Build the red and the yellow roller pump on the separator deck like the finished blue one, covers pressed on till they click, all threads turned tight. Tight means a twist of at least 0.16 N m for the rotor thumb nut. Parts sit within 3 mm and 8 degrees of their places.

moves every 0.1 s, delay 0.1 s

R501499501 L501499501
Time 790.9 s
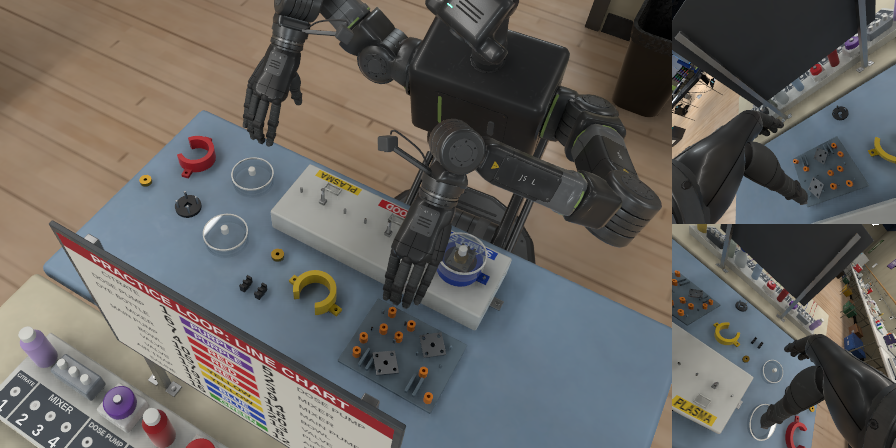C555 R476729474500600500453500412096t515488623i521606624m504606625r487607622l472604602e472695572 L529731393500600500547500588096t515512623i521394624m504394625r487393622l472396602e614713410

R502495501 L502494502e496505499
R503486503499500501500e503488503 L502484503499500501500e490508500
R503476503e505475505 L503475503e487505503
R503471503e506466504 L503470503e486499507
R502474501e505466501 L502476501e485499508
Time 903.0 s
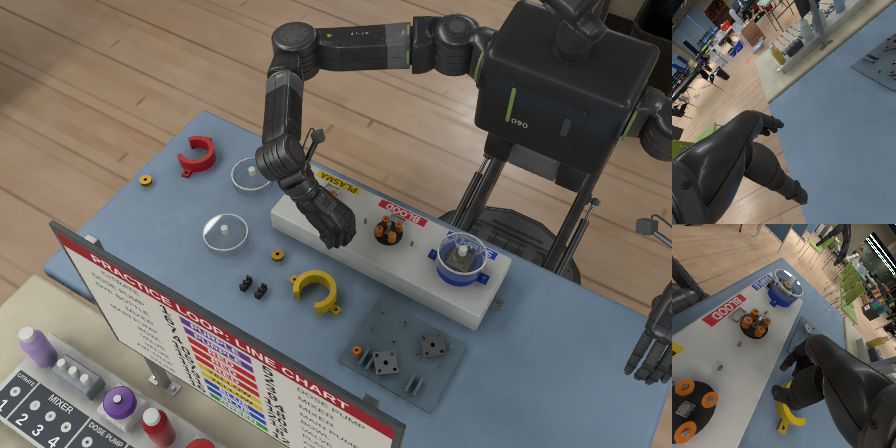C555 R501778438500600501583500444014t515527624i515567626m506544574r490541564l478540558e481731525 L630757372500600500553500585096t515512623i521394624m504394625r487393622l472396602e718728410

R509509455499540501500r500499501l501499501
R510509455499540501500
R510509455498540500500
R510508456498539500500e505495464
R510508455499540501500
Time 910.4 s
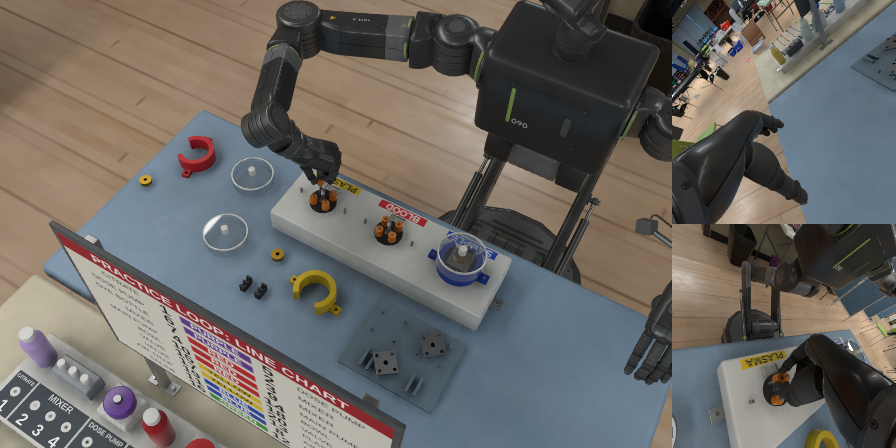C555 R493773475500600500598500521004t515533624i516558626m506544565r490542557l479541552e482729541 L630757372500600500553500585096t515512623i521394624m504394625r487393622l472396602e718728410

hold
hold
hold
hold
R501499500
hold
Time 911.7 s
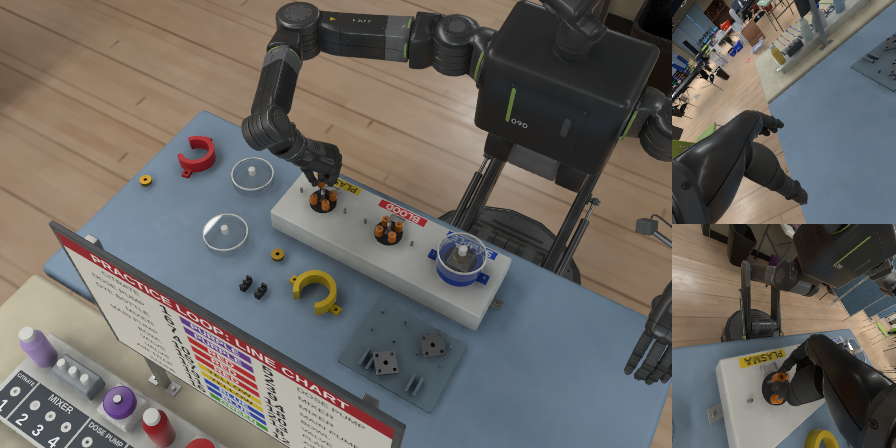C555 R494774474500600500598500521004t516533625i516559626m506544565r490543557l479541552e482729540 L630757372500600500553500585096t515512623i521394624m504394625r487393622l472396602e718728410

R500504500
R501505500
R501505501t500508497i501491497
R501504501e500497500
R500504501
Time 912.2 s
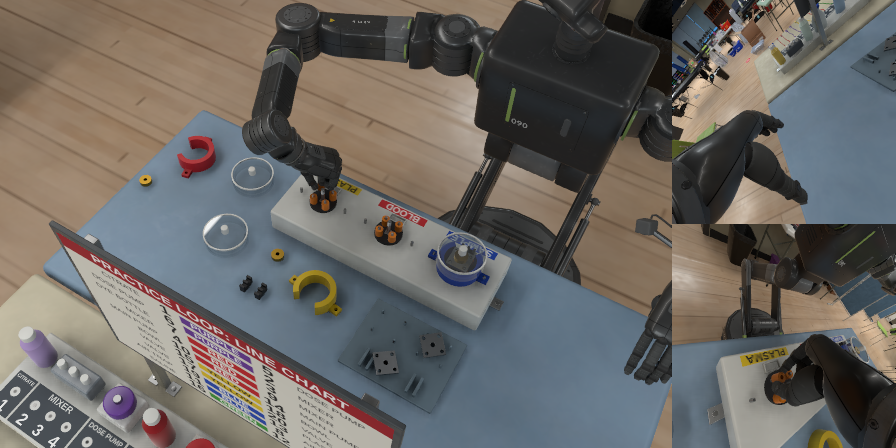C555 R494777474500600500598500521004t516533624i516558626m506544565r490543557l479541552e482730540 L630757372500600500553500585096t515512623i521394624m504394625r487393622l472396602e718728410

R500504500
R501505500
R501505500
R501504501
R501503501
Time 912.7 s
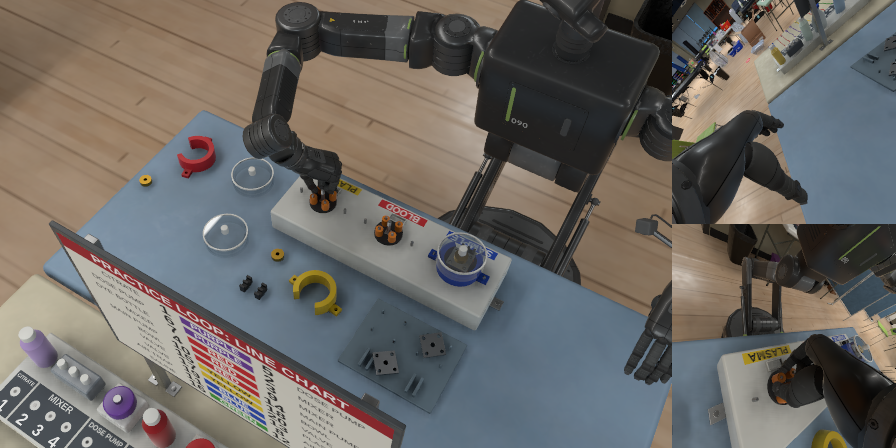C555 R494780474500600500598500521004t515532624i516558626m506544565r490543557l479541552e482729540 L630757372500600500553500585096t515512623i521394624m504394625r487393622l472396602e718727410

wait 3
R500499500t501505499i501497499
Rt500501500i500500501
R501498500t500499500i500501500
Rt500498500i500501500
Rt500498500i500502499
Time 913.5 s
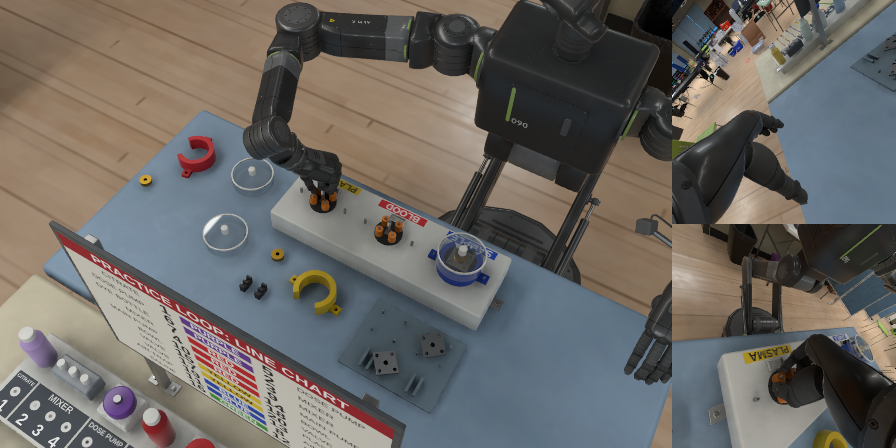C555 R494780474500600500598500521006t515531624i516559627m506544565r490543557l479541552e482730540 L630757372500600500553500585096t515512623i521394624m504394625r487393622l472396602e718727410

R500497501t500497500i499503500
R499487499500502500500t500492500i499510500m500499503r500500502l500499502
R496476496500507500500t500488500i499514500m500498504l500500503
R490471488500518500500t500492500m500497505r500497504l500499503
R484473480500529500500m500498504r500498504
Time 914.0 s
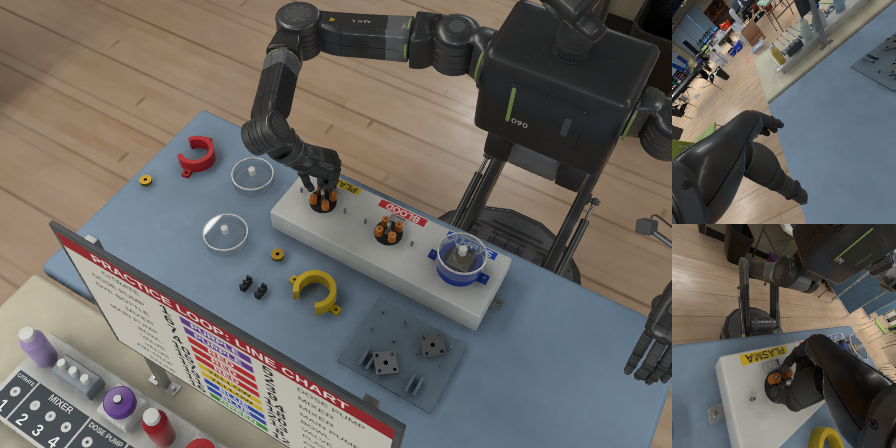C555 R493776473500600500598500517018t515523624i515568626m507543567r490542559l478541554e482729540 L630757372500600500553500585096t515512623i521394624m504394625r487393622l472396602e718727410

R479487474500536500500m500501505r500499503l501498504
R478502473500537500500r500500502
R477512473500539500500r500500502
R478513473499539501500r500500502l500500502e500500503
R477513473499539501500r500500502e501499505
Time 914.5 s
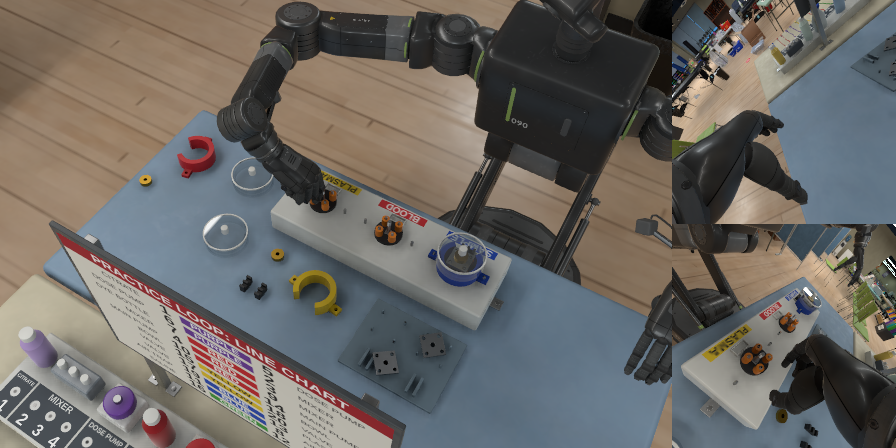C555 R483771461500600501591500459025t515519624i515575626m507543573r490540564l479539558e482729539 L630757372500600500553500585096t515512623i521394624m504394625r487393622l472396602e718727410

R477513472499539501500r500500502e501500504
R478514473499539501500m500500501
R478514473499539501500
R478513473499539501500
R478513472499539501500
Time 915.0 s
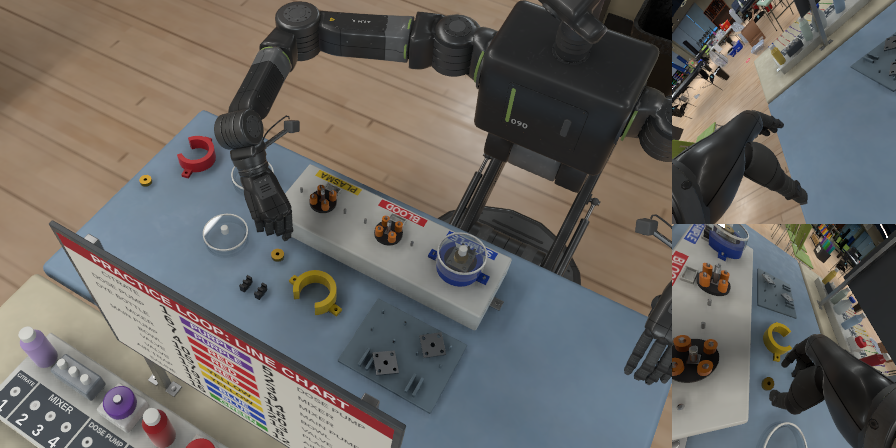C555 R471779446500600501543500410025t515519624i515575626m507543574r490540566l478539560e482729539 L630757372500600500553500585096t515512623i521394624m504394625r487393622l472396602e718728410

R478514472499539501500
R478513473499539501500e498498483
R480512475500537501500e498497479
R482511477500532501500e498498475
R487515483500523501500e499503479
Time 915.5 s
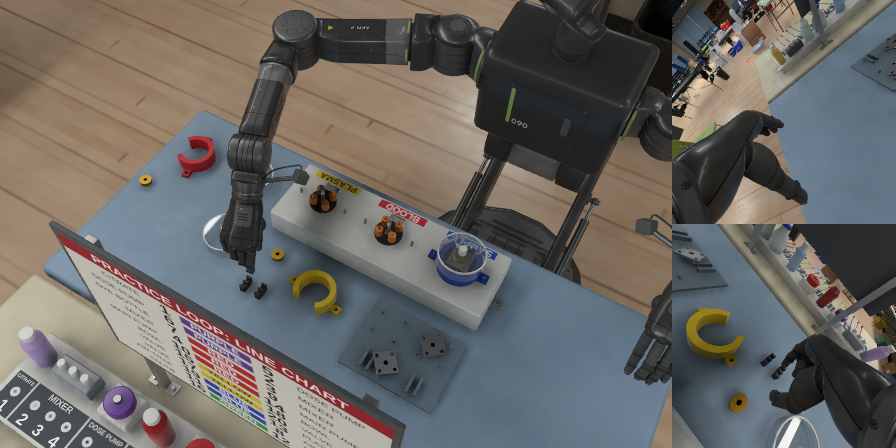C555 R459785432501600500476500403025t515519624i515575626m507543574r490540566l478539560e481729531 L630757372500600500553500585096t515512623i521394624m504394625r487393622l472396602e718727410

R492515490499514501500
R498511497500507501500
hold
R501500501500500501500
hold
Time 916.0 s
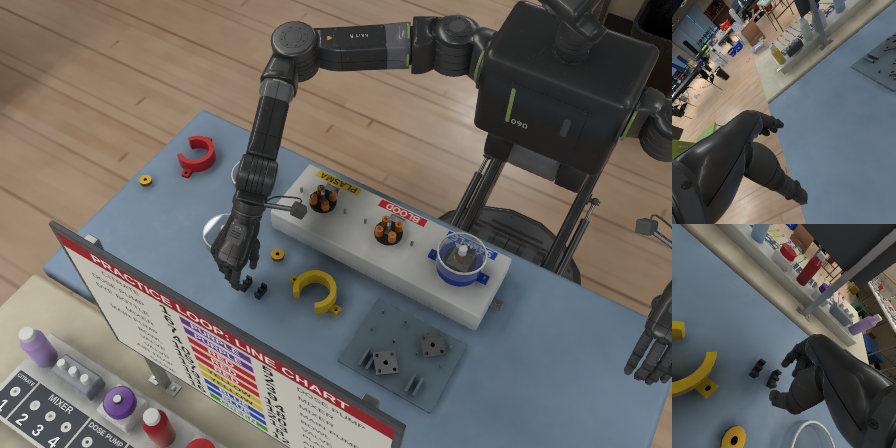C555 R455791427501600500453500412025t515519624i515575626m507543574r490540566l478539560e481730525 L630757372500600500553500585096t515512623i521394624m504394625r487393622l472396602e718728410

R500499501
hold
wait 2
R500504499500503500500
R499509498500505500500
R499513498500504500500
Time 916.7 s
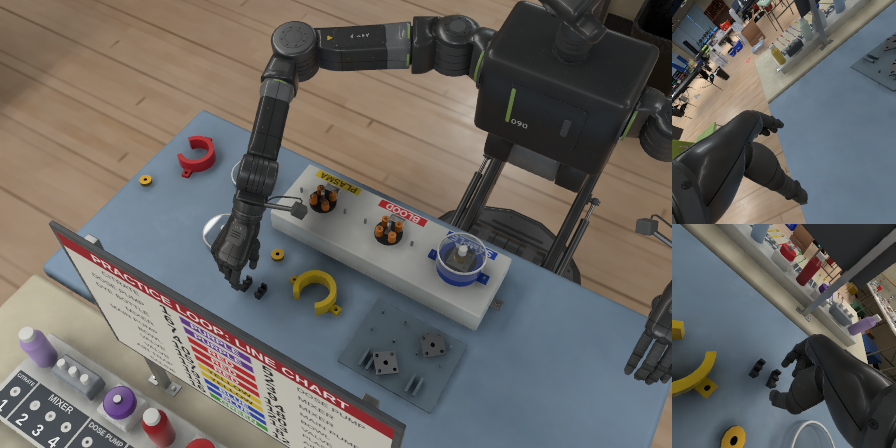C555 R455792427500600500452500412025t515519624i515575626m507543574r490540566l478539560e481731525 L630757372500600500553500585096t515512623i521394624m504394625r487393622l472396602e718728410

R500512499
R500507501
hold
R500498501
hold
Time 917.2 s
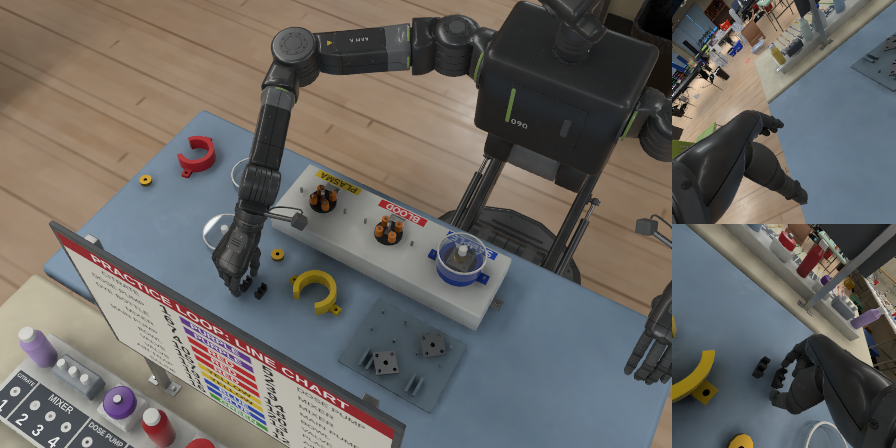C555 R455797426500600500449500414025t515519624i515575626m507543574r490540566l478539560e481732523 L630757372500600500553500585096t515512623i521394624m504394625r487393622l472396602e718728410

R501499500
Rt500505500i500494500
hold
Rt500505500i500493500
Rt500504500i500493500
Rt500504500i500493500
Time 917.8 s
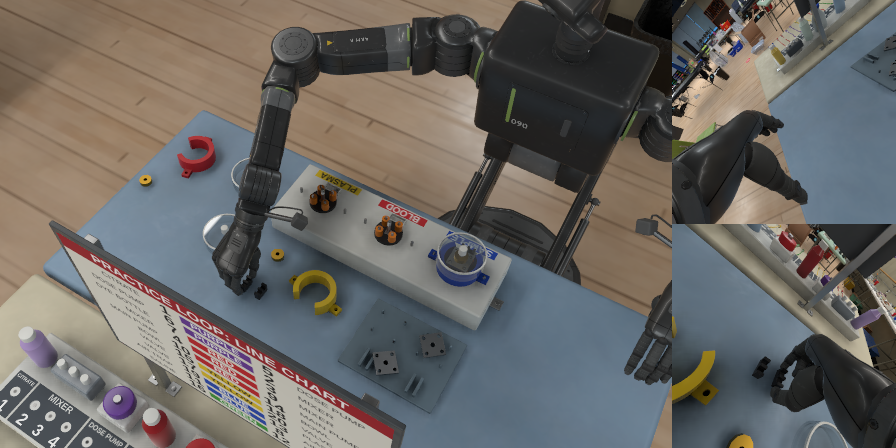C555 R455797426500600500449500414017t515524624i515568626m507543574r490540566l478539560e481732523 L630757372500600500553500585096t515512623i521394624m504394625r487393622l472396602e718728410

Rt500501500i500497499
Rt500505499i501494498m500500499r500500499l500500499
Rt500507498i501493498m500500497r500500497l501500497
Rt501509498i501492498
Rm500500497r500500497
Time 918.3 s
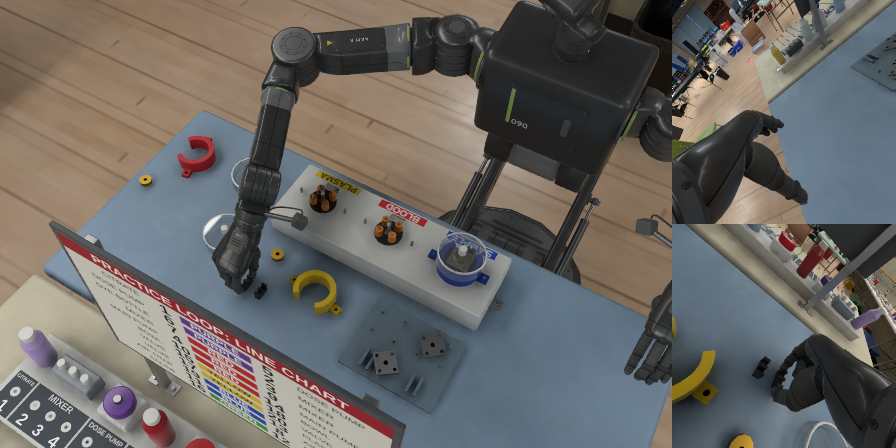C555 R455797426500600500449500414015t515525624i515566626m507543573r490540564l479539558e481732523 L630757372500600500553500585096t515512623i521394624m504394625r487393622l472396602e718728410

Rt501507499m500500497r500500497l500500498
Rm500500497l500500498
Rm500500497r500500497l500501498
R501497501
R503488504500498500500m500500497r500501498l500501498
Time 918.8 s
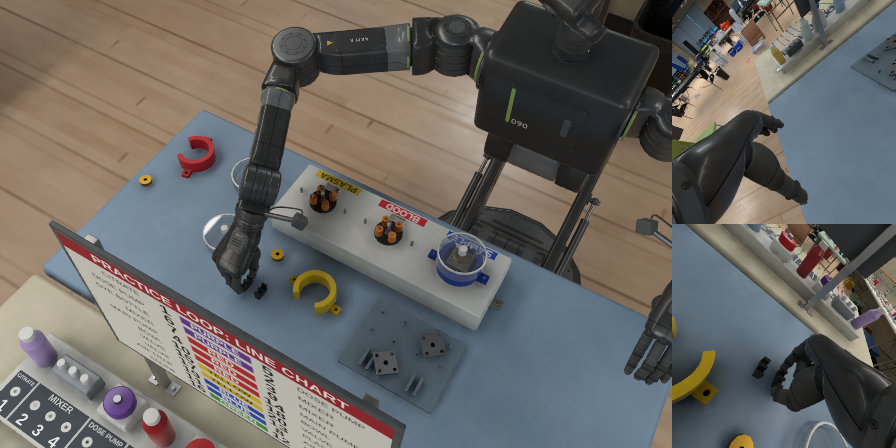C555 R455797426500600500449500414015t515525625i515565625m507543568r490540560l479540555e481732523 L630757372500600500553500585096t515512623i521394624m504394625r487393622l472396602e718728410

R507477509500493500500
R518472521500483500500
R529472533500472500500m500501499r500501499
R536471541500466500500
R538470544500463500500
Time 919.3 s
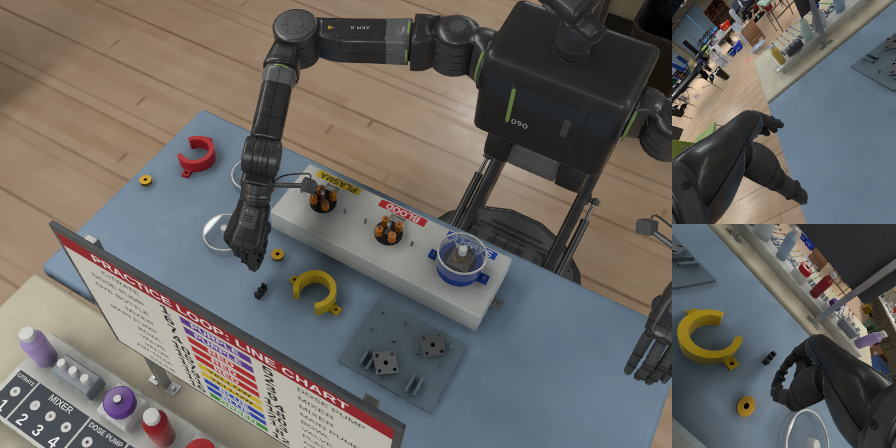C555 R463786436499600500475500403015t515525625i515565625m507544565r490541558l478540553e481729534 L630757372500600500553500585096t515512623i521394624m504394625r487393622l472396602e718728410

R539470544500461499500
R540470544500461499500
R540470545501461499500
R540471545501461499500
R540478545501461499500
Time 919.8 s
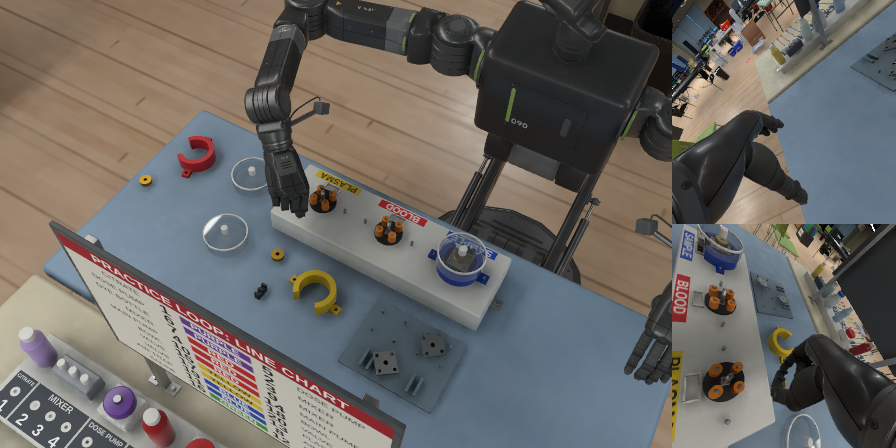C555 R483771458499600500541500409015t515525625i515565625m507544565r490542558l478540553e486727553 L630757372500600500553500585096t515512623i521394624m504394625r487393622l472396602e718728410

R539490543501462499500
R534509538501467499500
R527525530501474499500
R516530518501484499500
R507526508501493499500
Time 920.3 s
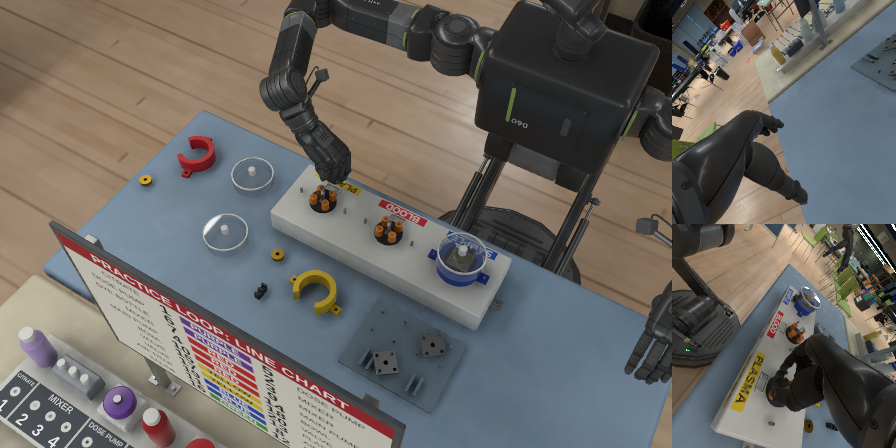C555 R500773477499600500583500445015t515525625i515565625m507544565r490542558l478540553e490726563 L630757372500600500553500585096t515512623i521394624m504394625r487393622l472396602e718728410

R502515502
R501505501500499500500
hold
hold
R500499500
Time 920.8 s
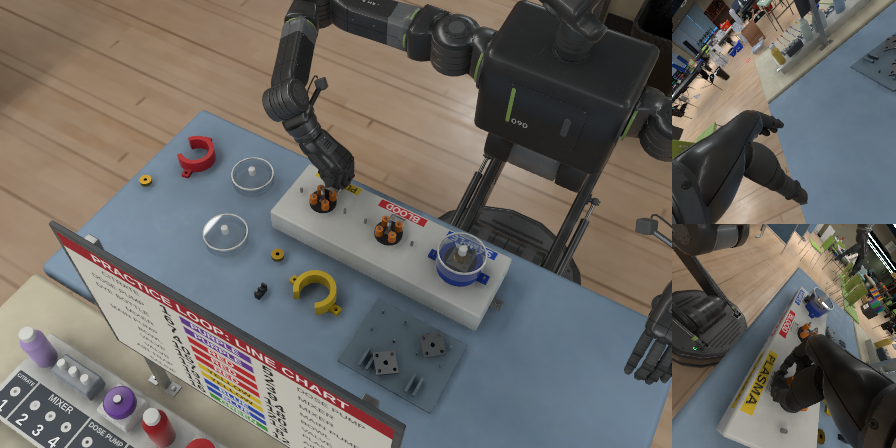C555 R501779478500600500585500448015t515525625i515565625m507544565r490542558l478540553e490726563 L630757372500600500553500585096t515512623i521394624m504394625r487393622l472396602e718728410

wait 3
R500500500
R499502499
R498504499
R499505499
R500505500
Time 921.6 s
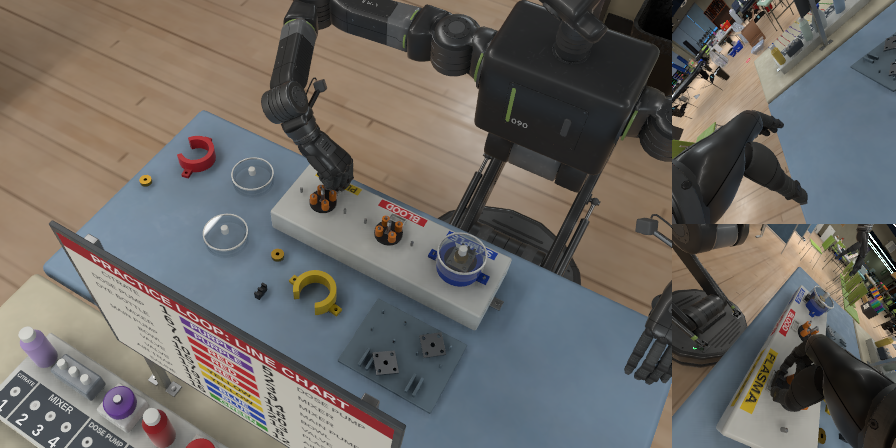C555 R500780478500600500585500448015t515525625i515565625m507544565r490542558l478540553e490727562 L630757372500600500553500585096t515512623i521394624m504394625r487393622l472396602e718728410

R500505500
R500503500
hold
hold
Rt500506499i501495499
Rt500502500i500498500
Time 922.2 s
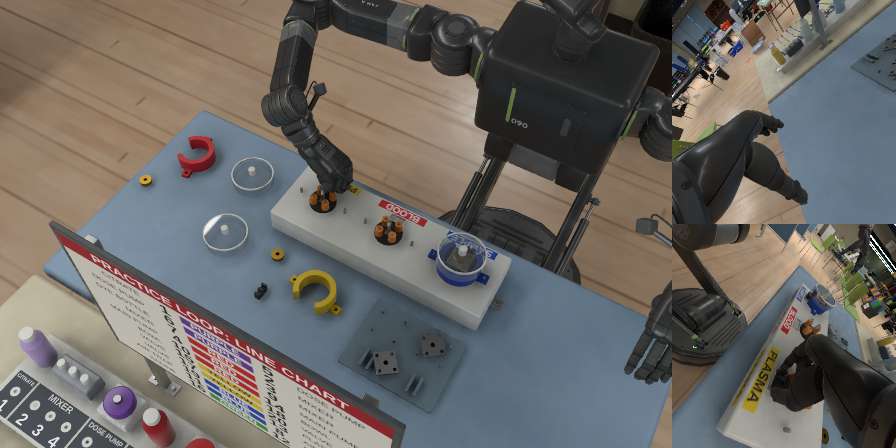C555 R500782478500600500585500448016t515524625i515565625m507544565r490542558l478540553e490727562 L630757372500600500553500585096t515512623i521394624m504394625r487393622l472396602e718728410

Rt500499500i500501500
Rt500499500i500501500
Rt500498500i500502500
Rt500498500i500502500
Rt500494500i500507500m500500501r500500501l500500501
Rt500495500i500507500m500500502r500500503l500500502
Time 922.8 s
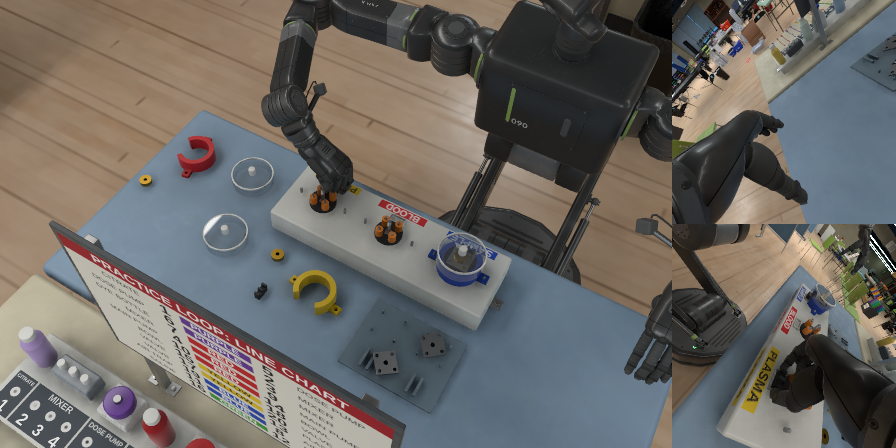C555 R500782477500600500585500448020t515521625i515568626m507544565r490542558l478540553e490727562 L630757372500600500553500585096t515512623i521394624m504394625r487393622l472396602e718728410

Rt500498500m499500506r500500504
Rt500501500m499499507r500500504
R500497500l500500502
R500488500500501500500m500500502r500500502
R498476497500504500500m500500502r500500502
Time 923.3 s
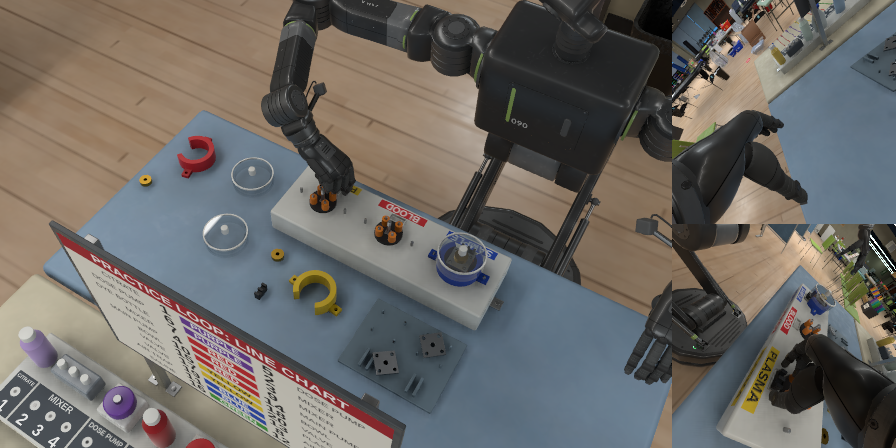C555 R500781477500600500585500448025t515519625i515575626m506543573r490541563l478540556e490727562 L630757372500600500553500585096t515512623i521394624m504394625r487393622l472396602e718728410

R490469485500513500500l500500502
R481469472500523500500
R474481461500531500500r500499501
R471495456500535500500
R470509455500537500500r500499501l501499502
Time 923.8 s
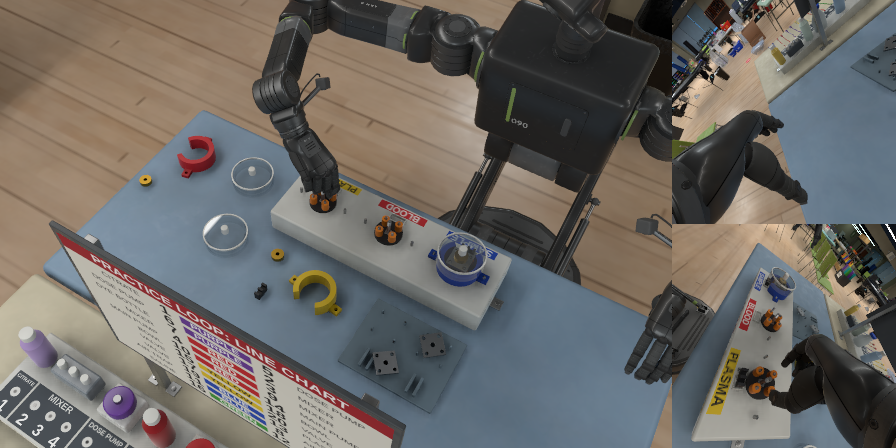C555 R492770465500600501562500421025t515519625i515575626m506543574r490541565l478540558e488726558 L630757372500600500553500585096t515512623i521394624m504394625r487393622l472396602e718728410

R470518455499537500500
R470523455499537501500l501499501
R470523454499538501500e491504468
R470523454499538501500
R470522455499537501500
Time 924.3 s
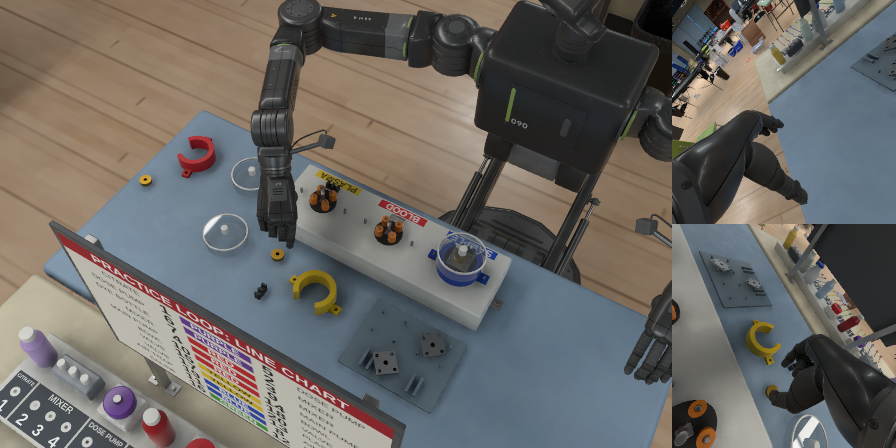C555 R476779441501600500500500400025t515519625i515575626m506543574r490540566l479539560e483729544 L630757372500600500553500585096t515512623i521394624m504394625r487393622l472396602e718728410

R472521458500535501500
R476519464500531502500
R483518474500522502500
R490516485500513502500
R495510494500507501500
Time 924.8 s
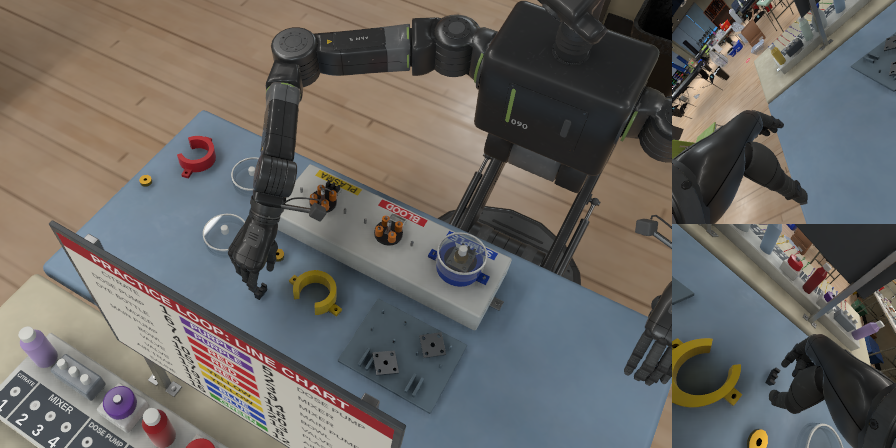C555 R464789423501600500451501413025t515519625i515575626m506543574r490540566l479539560e481733524 L630757372500600500553500585096t515512623i521394624m504394625r487393622l472396602e718728410

hold
hold
hold
hold
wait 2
R500505500
